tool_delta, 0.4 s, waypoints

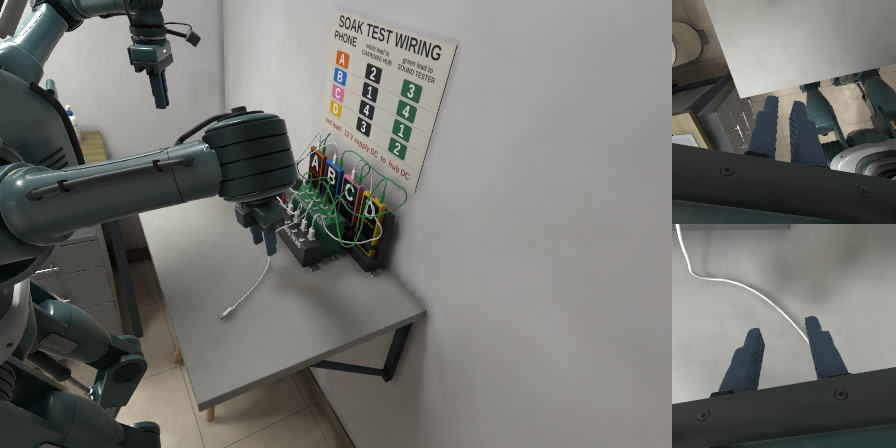R -86 509 661, 14 99 10, 69 -2 -72, 40. L -354 294 862, 7 100 1, 9 0 -100, 13. Base. Camera 606, 8 55 83, 99 -14 0

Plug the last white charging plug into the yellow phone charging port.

R428533518496423473500 L500500500 B500500500
